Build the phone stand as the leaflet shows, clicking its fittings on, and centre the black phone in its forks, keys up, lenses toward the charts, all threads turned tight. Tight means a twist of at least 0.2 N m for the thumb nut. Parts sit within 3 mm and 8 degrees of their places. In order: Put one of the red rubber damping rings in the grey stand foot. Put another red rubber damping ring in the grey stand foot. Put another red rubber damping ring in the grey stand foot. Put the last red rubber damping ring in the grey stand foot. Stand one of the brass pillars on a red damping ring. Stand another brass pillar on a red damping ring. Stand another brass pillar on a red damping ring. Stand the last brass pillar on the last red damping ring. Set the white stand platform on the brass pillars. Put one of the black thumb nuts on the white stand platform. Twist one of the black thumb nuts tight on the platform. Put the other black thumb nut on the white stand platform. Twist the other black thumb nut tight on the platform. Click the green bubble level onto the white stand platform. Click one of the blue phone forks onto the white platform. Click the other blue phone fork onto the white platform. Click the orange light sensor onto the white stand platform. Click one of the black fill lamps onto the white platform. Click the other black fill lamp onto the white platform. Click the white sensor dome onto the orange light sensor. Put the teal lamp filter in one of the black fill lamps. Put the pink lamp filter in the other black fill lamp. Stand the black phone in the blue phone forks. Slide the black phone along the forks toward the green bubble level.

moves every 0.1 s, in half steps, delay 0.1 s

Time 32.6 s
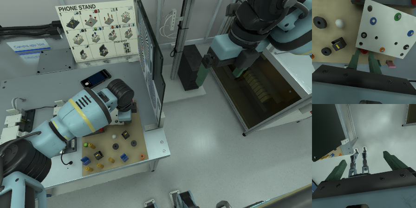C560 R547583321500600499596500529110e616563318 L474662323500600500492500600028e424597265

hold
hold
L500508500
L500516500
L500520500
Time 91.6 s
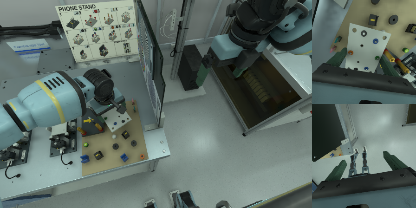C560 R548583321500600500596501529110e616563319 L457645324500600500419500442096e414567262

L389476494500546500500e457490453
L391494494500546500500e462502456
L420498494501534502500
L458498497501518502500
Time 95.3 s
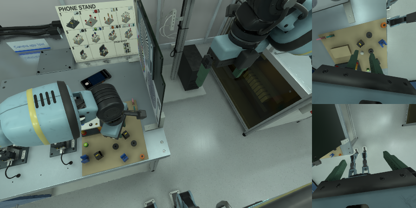C560 R548583321500600499596500529110e616563319 L476641298499600500492500400034e414562261

L540584477498466501500
L514588492499488498500
L502572499
L498546501e507522504
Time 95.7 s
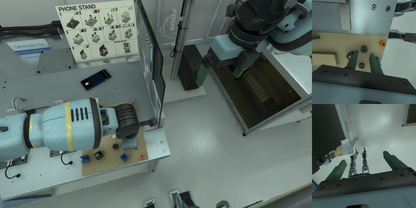C560 R547584322500600499596500529110e616563319 L481659295500600499508499400034e418573265

L500522500500500500500
L500506500
hold
hold
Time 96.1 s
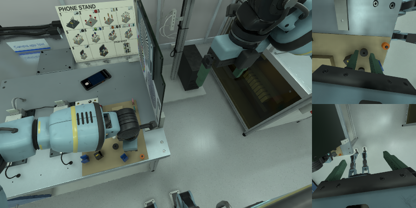C560 R548584322500600499596500529110e616563318 L481661295500600499508499400034e418574266

hold
hold
L500508500
L500516500
L500520500
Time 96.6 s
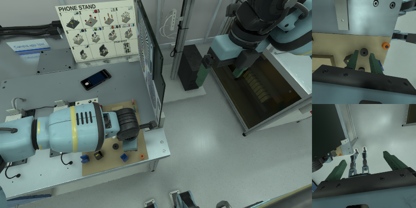C560 R548584321500600499596500529110e616563318 L481662295500600499508499400034e419575266

L500518500500500500485
hold
L500504500
hold
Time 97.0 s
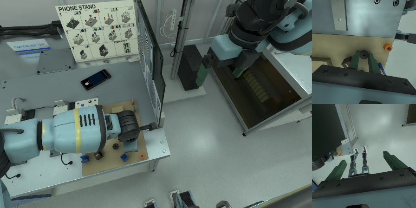C560 R548584321500600499596500529110e616563318 L481665295500600499508499400025e419576266

L500498500
L500484500500500500492
L500464500
L500426500500498500500
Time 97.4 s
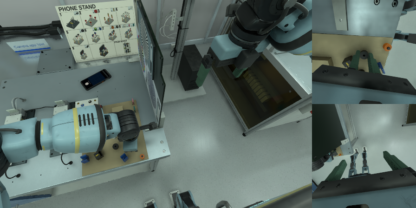C560 R547584322500600499596500529110e616563318 L481662296500600500508500400024e418574265

L498396501498492501500e487436489
L489396505498470501500e483436484
L478418510498446501500e482454478
L467454515500426500500e479476476
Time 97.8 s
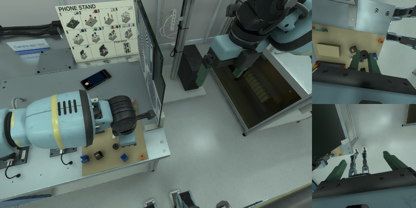C560 R548584321500600499596501529110e616563319 L479641297500600499529499404024e415562262

L461484518500414500500e480490478
L461502516498408501500e483502484
L462498520500406500500e483500484
L461500518500406500500e483500484
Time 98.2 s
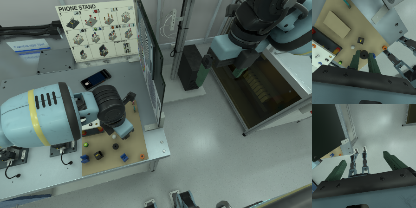C560 R547583322500600500596501529110e616563319 L471639301500600499582499443024e411561258

L461500516500408500500e485500483
L459498519500408500500e488498485
L459500519500406500500e488500487
L459502519498406501500e491502490
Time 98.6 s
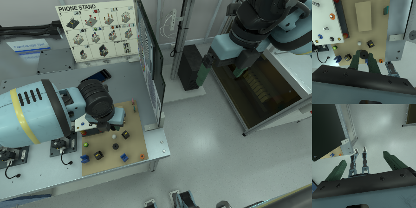C560 R547584321500600499596500529110e616563319 L462640304501600499600500509024e408561255

L460498521500408500500e491498488
L461498518501408502500e493498489
L461502516501406502500e494502491
L461498518501406502500e494498491
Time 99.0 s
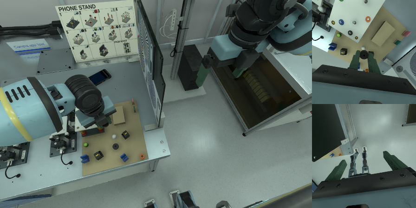C560 R547583321500600500596500529110e616563318 L454639308500600499570500571024e406561252

L461502518500408500500e494500493
L459500519500408500500e494502493
L459498519501406502500e497498495
L461500518501406502500e499496498
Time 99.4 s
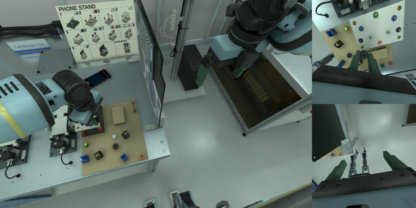C560 R547583321500600500596500529110e616563319 L445639312500600499509501600024e405561251

L461500518501408502500e499498498
L463500518501414502500e497500497
L469500514500426500500e497502497
L479500508500454500500e499500498
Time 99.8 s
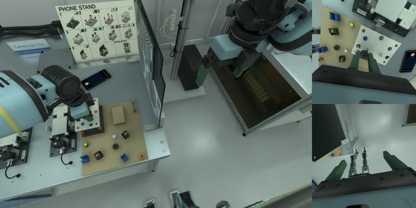C560 R548584322500600499596500529110e616563319 L437640316499600499448501585024e405561251

L491498504502480501500
hold
L502502499500498500500
hold
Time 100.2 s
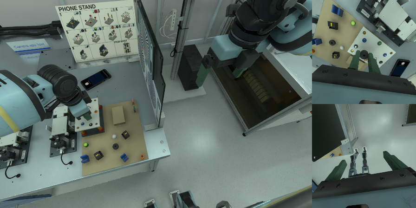C560 R548584321500600499596500529110e616563318 L436639316499600500440500580024e405561250

hold
L500502500
L500506500499500498500
L500512500
L500516500
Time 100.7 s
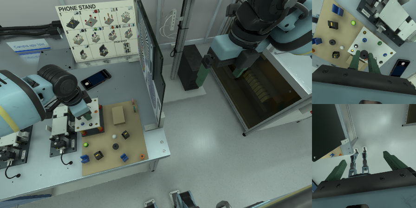C560 R548584321500600499596500529110e616563318 L436640316500600499440500580024e405562250

L500518500
L502518499
L500514500
hold
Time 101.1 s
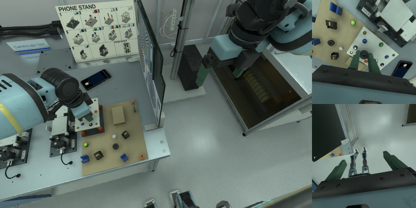C560 R548584321500600499596500529110e616563318 L436644316500600499440500580024e405564251

L500502500
hold
hold
L500502500500532500500
L500502500500566500500e501500502
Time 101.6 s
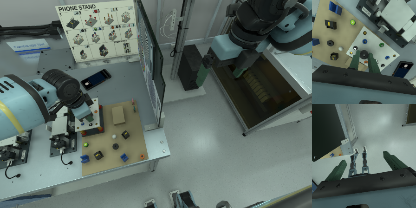C560 R548584321500600499596500529110e616563318 L436644316500600499442501581024e405564251

L500502500501590502500
L499502502501604502500
L499502502500612500500e498504499
L499502502502614499500
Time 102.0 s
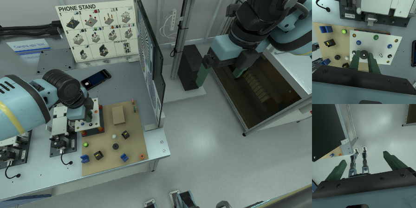C560 R548584321500600499596500529110e616563319 L436644316499600499507501600024e405564251

L499502502502614501500
L499502502501614502500e499502498
L499502504500614500500
L499502504502614499500e499502498
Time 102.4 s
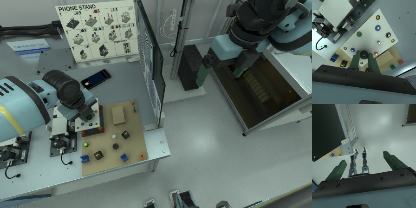C560 R548583321500600500596500529110e616563319 L436644316499600500579501561024e404565250

L501502504502614501500
L501502504502614501500
L501502504500614500500e498504501
L501502504500614500500
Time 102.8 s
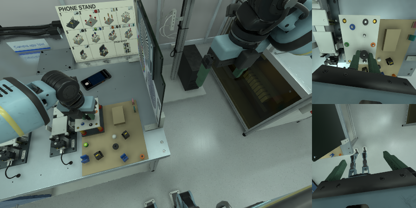C560 R547584321500600499596500529110e616563319 L436644316500600501598501482024e404566250

L501502504502614499500e500502500
L503502503502614499500
L503502503502614501500
L503502503502614499500e501504502
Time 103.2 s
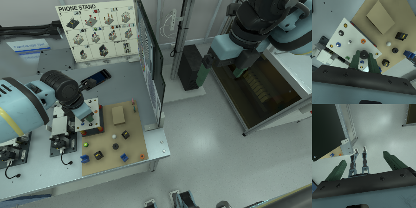C560 R547583321500600500596500529110e616563318 L436644316500600500553500415024e404567250

L503502503502614499500
L503502503502614501500
L503502503502614499500e501502502
L504502501502614499500
